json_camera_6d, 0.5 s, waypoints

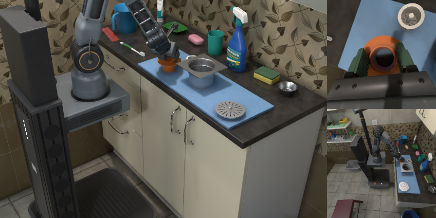R 28 -234 1908, 29 25 92, 91 23 -35, 57. Base. Camera 965, 0 -83 -56
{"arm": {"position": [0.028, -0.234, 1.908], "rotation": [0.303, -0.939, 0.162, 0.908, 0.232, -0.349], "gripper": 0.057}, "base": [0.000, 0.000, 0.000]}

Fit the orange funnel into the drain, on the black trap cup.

{"arm": {"position": [0.030, -0.258, 1.889], "rotation": [0.303, -0.939, 0.163, 0.908, 0.233, -0.349], "gripper": 0.052}, "base": [0.000, 0.000, 0.000]}
